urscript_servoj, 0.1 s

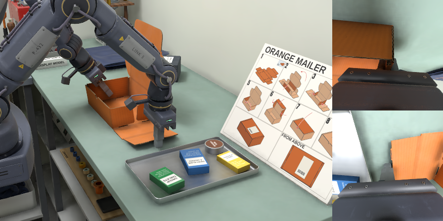R joints 7 38 -5 94 -15 46 -1, 494 -275 13, 0 10 -99, -1 99 10, 0. L joints -53 49 -47 123 -26 -8 47, 487 121 32, 55 1 -83, -1 100 0, 9. Torso joints 463. Base. Camera 3 -1289 625, 41 81 -41, 89 -46 0
servoj([0.1201, 0.6712, -0.0944, 1.6446, -0.2627, 0.7959, -0.0236]) # right
rq_move(255) # right
servoj([-0.9188, 0.8552, -0.8213, 2.1391, -0.4607, -0.1309, 0.8193]) # left
rq_move(234) # left
set_torso([0.463])
set_base([0.000, 0.000, 0.0000])

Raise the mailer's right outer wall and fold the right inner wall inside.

servoj([0.2782, 0.6495, 0.0419, 1.6002, -0.0966, 0.8893, -0.1950]) # right
rq_move(254) # right
servoj([-0.9062, 0.8567, -0.8104, 2.1354, -0.4655, -0.1284, 0.8181]) # left
rq_move(245) # left
